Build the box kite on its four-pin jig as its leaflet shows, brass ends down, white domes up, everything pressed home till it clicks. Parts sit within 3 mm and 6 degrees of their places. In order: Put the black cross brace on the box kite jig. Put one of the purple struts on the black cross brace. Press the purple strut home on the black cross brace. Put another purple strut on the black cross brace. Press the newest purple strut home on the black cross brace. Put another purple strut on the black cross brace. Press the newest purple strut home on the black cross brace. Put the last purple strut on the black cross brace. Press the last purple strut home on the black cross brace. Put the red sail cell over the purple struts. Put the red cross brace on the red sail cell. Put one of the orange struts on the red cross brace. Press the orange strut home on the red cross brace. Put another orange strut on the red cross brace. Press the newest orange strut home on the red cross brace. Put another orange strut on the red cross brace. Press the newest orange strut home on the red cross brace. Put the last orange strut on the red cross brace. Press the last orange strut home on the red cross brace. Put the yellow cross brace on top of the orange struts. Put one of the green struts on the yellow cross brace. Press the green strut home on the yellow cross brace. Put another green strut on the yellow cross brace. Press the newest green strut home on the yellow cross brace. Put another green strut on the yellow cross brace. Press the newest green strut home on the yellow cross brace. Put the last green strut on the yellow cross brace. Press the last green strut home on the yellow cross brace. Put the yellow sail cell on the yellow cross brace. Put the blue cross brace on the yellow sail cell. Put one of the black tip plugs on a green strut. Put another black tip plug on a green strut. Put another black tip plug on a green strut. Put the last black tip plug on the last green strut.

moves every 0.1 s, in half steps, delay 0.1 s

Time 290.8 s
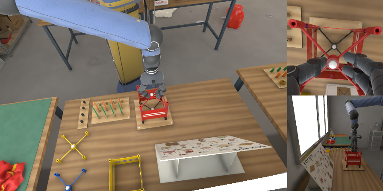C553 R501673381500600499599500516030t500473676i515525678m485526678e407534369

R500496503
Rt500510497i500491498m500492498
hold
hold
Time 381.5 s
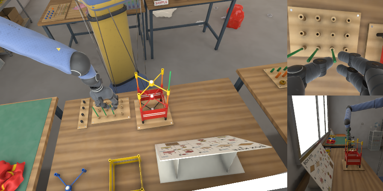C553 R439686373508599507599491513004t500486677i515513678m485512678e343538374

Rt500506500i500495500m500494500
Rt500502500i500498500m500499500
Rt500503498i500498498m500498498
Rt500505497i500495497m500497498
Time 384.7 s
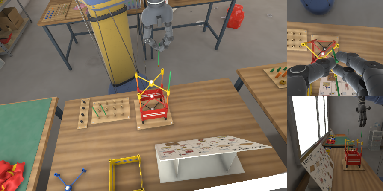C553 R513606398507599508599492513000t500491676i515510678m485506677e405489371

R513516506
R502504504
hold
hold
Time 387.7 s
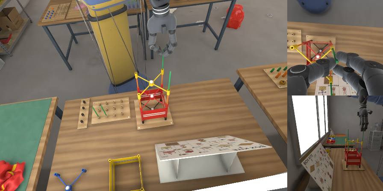C553 R514615399509599507599491513000t500491676i515510678m485506677e407496369

R502498504t500503499i500496499
R502500504t500501500i500499500m500499500
Rt500499500i500501500m500501500
Rt500498500i500502500m500503500
Rt500497500i500503500m500504500
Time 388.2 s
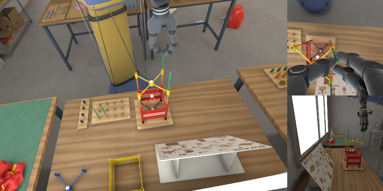C553 R515615399509599507599491513000t500490676i515512678m485506677e407496369

R500496503t500496500i500504500m500505500
R500482503t500493500i500506500m500508501e498490503
R502466504i500504500m500507501e493478505
R508458503t500496500i500502500m500506501
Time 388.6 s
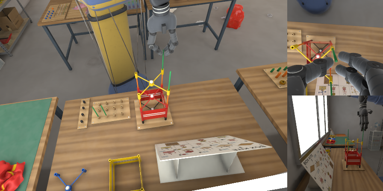C553 R515612399509599507599490513010t500483676i515517678m485514677e407493370

R514460501
R524476496t500499500
R529492495
R521500499
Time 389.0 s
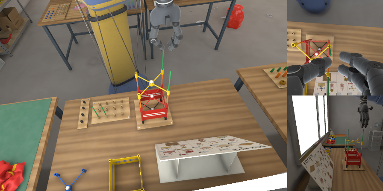C553 R519607398509599507599491513013t500481676i515517678m485517678e410491371

hold
R499496504498500499500
hold
R499498507
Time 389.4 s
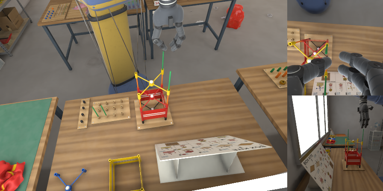C553 R520607398509599507599490513013t500481676i515517678m485517678e410491371

R499502517
R497506526
R497508520
R500508510
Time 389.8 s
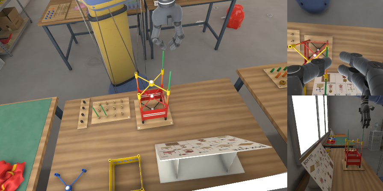C553 R519608401509599507599490513013t500482676i515517678m485517678e411492371

R499506504
R500508503
Rt500497502
hold
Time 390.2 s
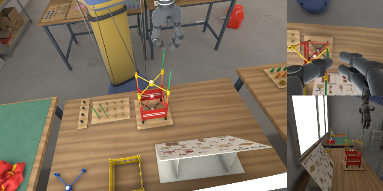C553 R519609401509599507599490513010t500485675i515517678m485517678e411492371

Rt500494503
Rt500493503
R500506503t500492503
hold
Rt500491504
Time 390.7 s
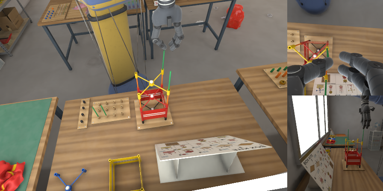C553 R519609401509599507599491513011t500484675i515517678m485517678e411492371

hold
Rt500491504
Rt500492503
R500498503500500500500
hold
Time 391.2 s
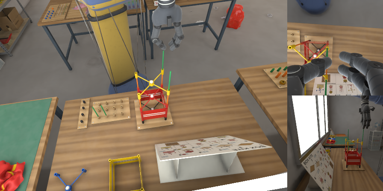C553 R519609401508599507599491513013t500481677i515517678m485517678e412492371

R500496503t500497501
R499474504t500504498
R496456505t500505498
R465468495
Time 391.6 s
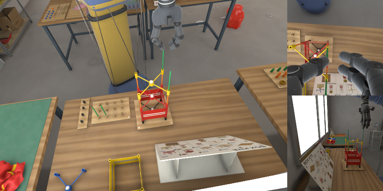C553 R519606401509599507599491513017t500478678i515517678m485517678e410490371

R428494481e424500493
R406520471e405514491
R401536470t500501500e405528491
R407550472e414536493
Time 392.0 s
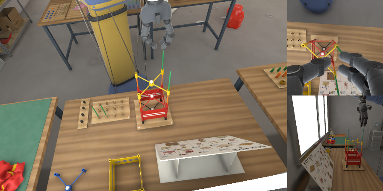C553 R501607395509599507599490513014t500480677i515517678m485517678e391492369

R413556474
R416560477
R415562478
R413562477e419540505
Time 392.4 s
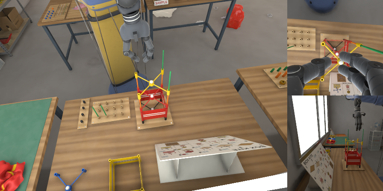C553 R484619390509599507599490513014t500481677i515517678m485517678e373501369

R413562474
R415562476
R416564477499500502500
R419568476e430540514
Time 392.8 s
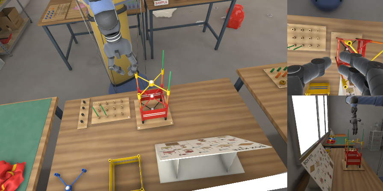C553 R466633384509599507599490513014t500481677i515517678m485517678e356509371

R422572476e436538516
R425574479
R424576480
R425574479500500500500
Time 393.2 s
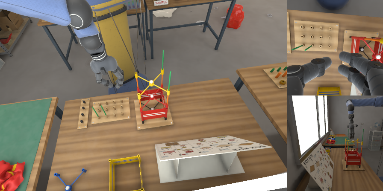C553 R449649378508599507599491513014t500481677i515517678m485517678e343518374

R425574479e448538520
R428574478e454534519
R431570481
R447560486e465540515
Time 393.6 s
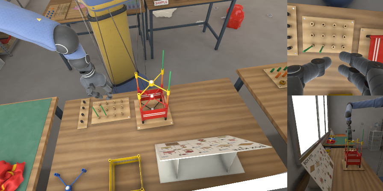C553 R432666373508599508599491513014t500481677i515517678m485517678e332526378

R469546494e477546513
R488524498499500502500e491532505
hold
hold
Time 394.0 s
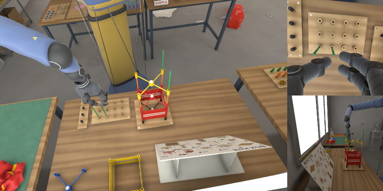C553 R426675371507599508599492513014t500481677i515517678m485517678e330532380

hold
hold
hold
R499496502
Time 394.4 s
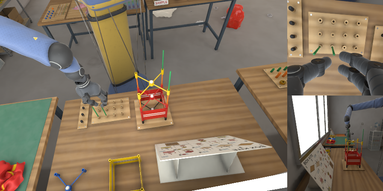C553 R426675371507599507599492513014t500481677i515517678m485517678e330531380

hold
hold
hold
R502512501
R502528501
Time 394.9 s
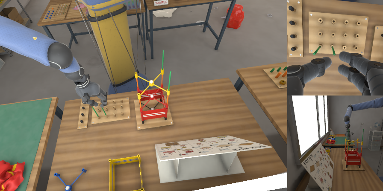C553 R426675371507599507599492513014t500481677i515517678m485517678e330532380

R500536503
R502534504
R503528502
R500524503
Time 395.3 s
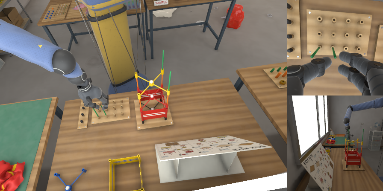C553 R427684371507599507599492513014t500481677i515517678m485517678e332536379

R499514504
R500502503
hold
hold
Rt500505500i500496500m500496500
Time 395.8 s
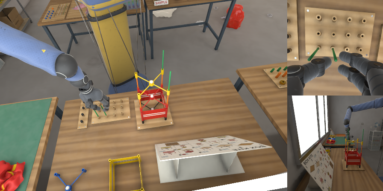C553 R426686371507599507599492513014t500481677i515517678m485517678e333537378

Rt500506500i500495500m500495500
Rt500506500i500495500
Rt500506500i500495500m500495500
Rt500506500i500495500m500495500
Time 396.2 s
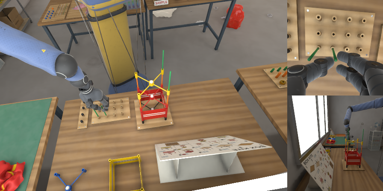C553 R426686371507599507599492513002t500488677i515512678m485512678e333537379

Ri500495500m500495500
Rt500502499i500498499m500499500
Rt500504498i500496498m500499499
R500494503t500505496i500495497m500498498
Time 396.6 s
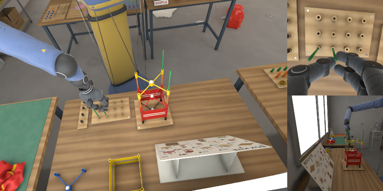C553 R426686371507599507599492513000t500491677i515510678m485508678e333537379

R500480503t500505497
R500462503t500506498i500494498m500497499e489484504
R503446502e486472504
R509436502e489474504
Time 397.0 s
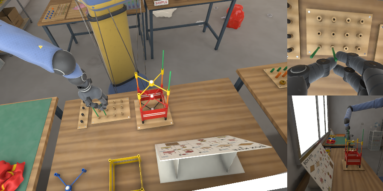C553 R426679371507599507599492513000t500492676i515510678m485506677e330533379

R530424498t500505498e505472497
R549416493e524466486
R562414490
R564414490
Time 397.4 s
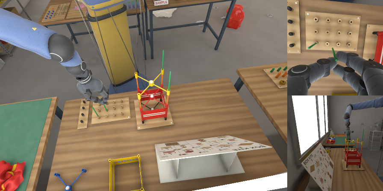C553 R435662369508599507599492513000t500492676i515510678m485506677e334526378

R562412490e538464484
R562412490e541458484
R562412490e545458485
R562412490e547458486
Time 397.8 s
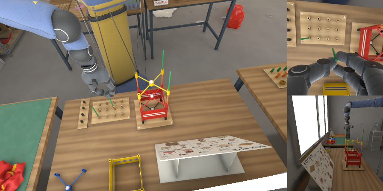C553 R448644366508599507599492513000t500492676i515510678m485506677e343517374

R562414490e546460488
R563412491e546462488
R563412491e547462489
R562412490e547458492
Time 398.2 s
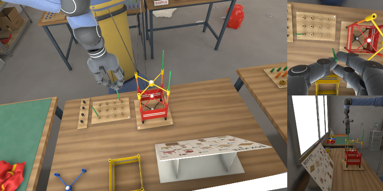C553 R461626364507599507599492513000t500492676i515510678m485506677e353508372

R562412490e551456494
R564416490e555452495
R573434489e572442496
R578454488e578450495
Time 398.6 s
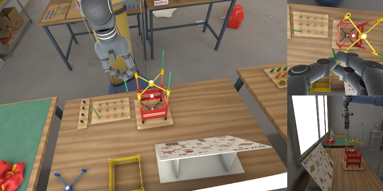C553 R476609361507599507599492513000t500492676i515510678m485506677e366497371

R562486490e561480495
R538510494
R514512498
Rt500504498i500493497
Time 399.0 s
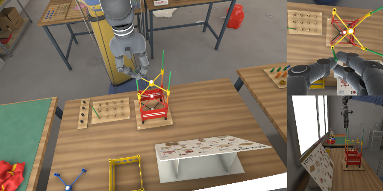C553 R485609359507599508599492513000t500492676i515510678m485506677e375494370

R499498504
R501498506
hold
hold
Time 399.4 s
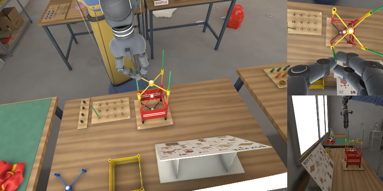C553 R485609359507599507599492513000t500492676i515510678m485506677e375494370

R502498504
R502498504
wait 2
R500500503
R500504503
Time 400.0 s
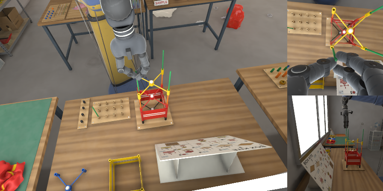C553 R485609359507599507599492513000t500492676i515510678m485506677e375494370

R500506503502500501500
R500508500
R500508500
R500508503
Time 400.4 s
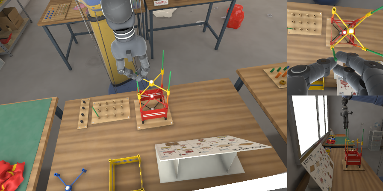C553 R485611359507599508599492513000t500492676i515510678m485506677e376496369

R500506503
R500506503
R502508504
R502508504
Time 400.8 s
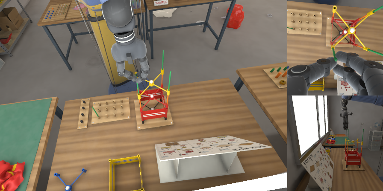C553 R485613359507599508599492513000t500492676i515510678m485506677e376497369

R502506504
hold
hold
hold
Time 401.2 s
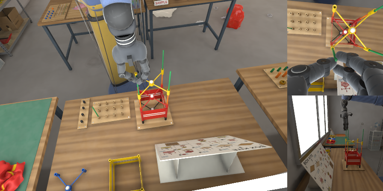C553 R485615359507599508599492513000t500492676i515510678m485506677e376498369

hold
hold
R498496503
hold
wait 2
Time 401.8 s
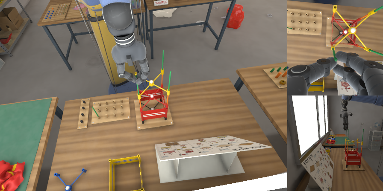C553 R485615359507599508599492513000t500492676i515510678m485506677e376498369

R502498504t500502499i500496499m500499500
R502500504t500499500i500499500m500499500
Rt500499500i500502500m500502500
Rt500498500i500503500m500503500
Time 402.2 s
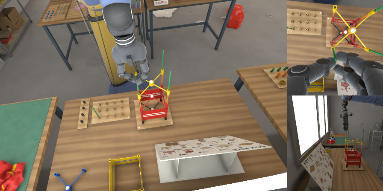C553 R485615359507599508599492513000t500490677i515511679m485506677e376498369

Rt500497500i500504500m500505500
R500494503t500491500i500507500m500508501
R500482503i500505500m500508501
R502468504i500503500
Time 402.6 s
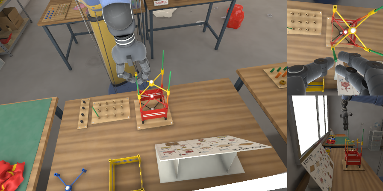C553 R485614359507599508599492513010t500483677i515517678m485514677e376497369

R508460503e509476505
R512460502e515478504
R521472499m500501500
R526490500
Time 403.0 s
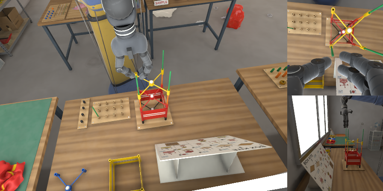C553 R487607359507599508599492513014t500481677i515518678m485517678e378493370

R520498501
hold
hold
hold
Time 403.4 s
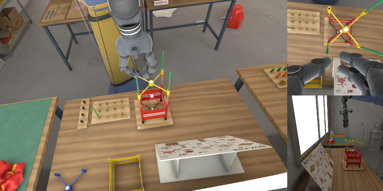C553 R490607358507599508599492513014t500481677i515518678m485517678e380493370

hold
R502500514
R499506527
R498508524
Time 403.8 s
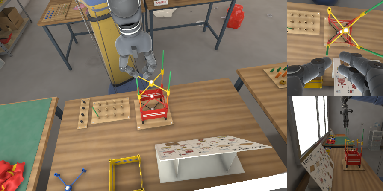C553 R489608361507599508599492513014t500481677i515518678m485517678e380494370

R500506513
R499506504
R500508503
R500508503
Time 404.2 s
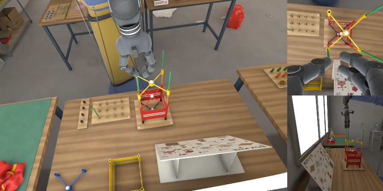C553 R489610362507599508599492513013t500482676i515518678m485517678e380495369

R500506503
hold
R502504501t500498501
R503502502t500499501
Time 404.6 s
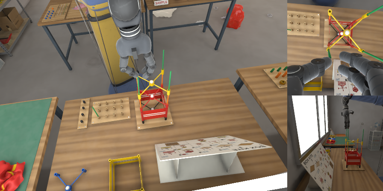C553 R489611361506599508599492513014t500481677i515518678m485517678e380496369

R502502504
hold
hold
hold
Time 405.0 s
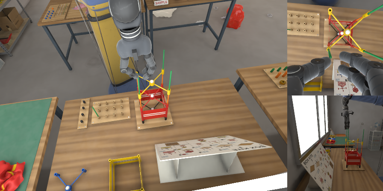C553 R489612362507599508599492513015t500480677i515518678m485517678e380496369

R500482503t500501499
R502468501
R503470490
R503484480
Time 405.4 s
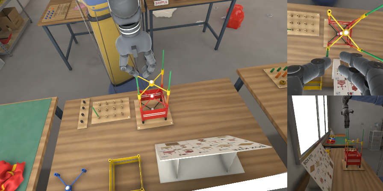C553 R489607360507599508599492513014t500481676i515518678m485517678e379494370

R504494485
R502498497
R502498501499500502500
hold
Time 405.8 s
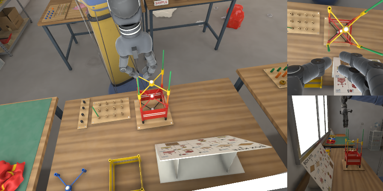C553 R490607358506599508599493513014t500481676i515518678m485517678e380494369

R501496508
R501500524
R503506538
R504508531
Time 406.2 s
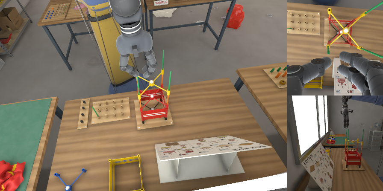C553 R490608362506600508599493513014t500481676i515518678m485517678e380494369

R502506514
R502506504
R500508503
R499508502
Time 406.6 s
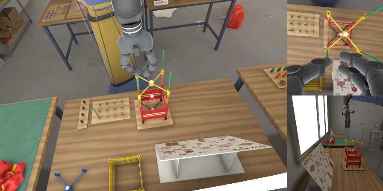C553 R490609363506600508599493513013t500482676i515518678m485517678e381495369

R498508499
Rt500497502
R500506500
R500506500t500495503
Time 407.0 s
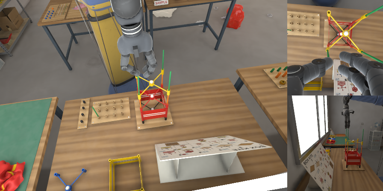C553 R490610362506600508599493513011t500484675i515518678m485517678e381496369

hold
Rt500494503
Rt500493503
hold
Rt500492503
hold
Rt500492503
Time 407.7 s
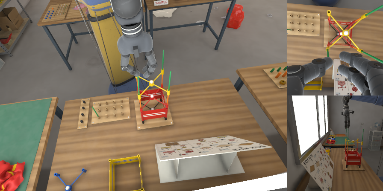C553 R490610362506600508599493513012t500483676i515518678m485517678e381496369

Rt500492503
hold
Rt500492504
Rt500492504
hold
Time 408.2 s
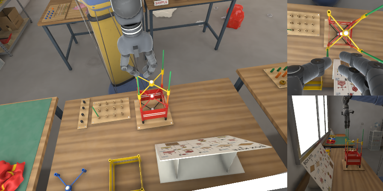C553 R490609362506600508599493513015t500480677i515518678m485517678e381495369

R499510504
Rt500494502
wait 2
R500496503
R499494504
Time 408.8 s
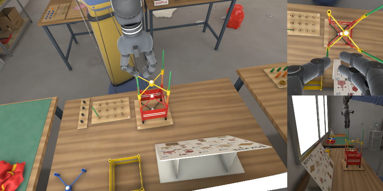C553 R490609362505600508599494513017t500477678i515518678m485517678e381495369

R499478504t500498500
R493460505e490466510
R463466509t500504498e465456515
R428488514t500505498e429478515
